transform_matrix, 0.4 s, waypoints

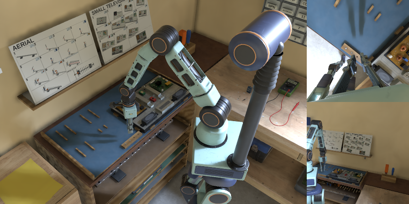R 430 -147 92, 1 0 -100, 38 -93 1, 19. Base. Camera 173 936 1299, 9 -73 -68, -99 -14 1
matrix: 0.926 0.378 0.010 0.430 0.378 -0.926 -0.004 -0.147 0.008 0.008 -1.000 0.092; gripper: 0.019
base: 0.000 0.000 0.000

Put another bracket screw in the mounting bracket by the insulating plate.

matrix: 0.897 0.441 0.008 0.425 0.441 -0.897 -0.004 -0.120 0.006 0.007 -1.000 0.083
